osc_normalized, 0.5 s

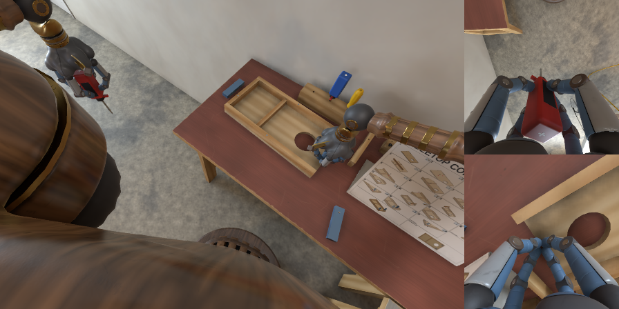R 606 -157 50, 0 0 -100, 100 -8 0, 7, tips 0 -13 179, 13 -1 178, 0 13 178, -13 0 178. L 398 695 288, -2 4 -100, -89 -46 0, 35, tips 0 27 176, 27 -5 175, -6 -28 176, -27 5 176. Base. Camera 93 29 875, 41 18 -90, 41 -91 0

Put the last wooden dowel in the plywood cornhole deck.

[-0.002, 0.001, 0.022, 0.000, 0.000, 0.000, 0.95, 0.000, 0.017, 0.000, -0.014, -0.001, 0.006, 0.000, -0.023, 0.005, 0.020, -0.001, 0.005, -0.002, 0.000, 0.001, 0.000, 0.000, 0.000, 0.79, 0.000, 0.000, 0.000, 0.000, 0.000, 0.000, 0.000, 0.000, 0.000, 0.000, 0.000, 0.000, 0.000, 0.000, 0.000]
